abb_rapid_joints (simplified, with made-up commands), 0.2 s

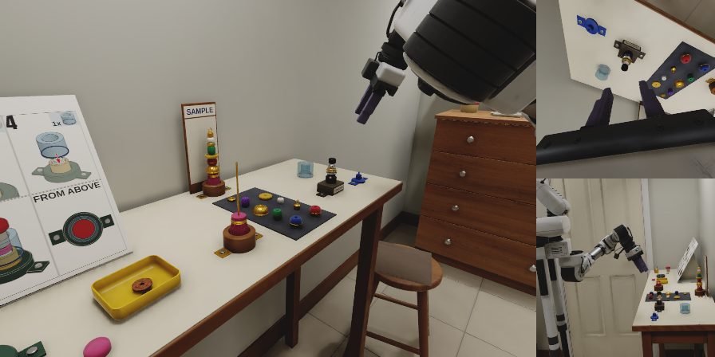R joints -58 104 58 136 82 91 77, 605 -98 213, 43 -13 -89, -29 92 -27, 42. Torso joints 600. Camera 479 622 291, 44 -84 -32, -89 -46 0
MoveAbsJ [-57.7,103.6,57.8,135.6,81.9,90.8,77.1], v10, fine, tool0;
g_MoveTo 41.7;
Set_torso [600.3];

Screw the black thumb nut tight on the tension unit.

Stop;
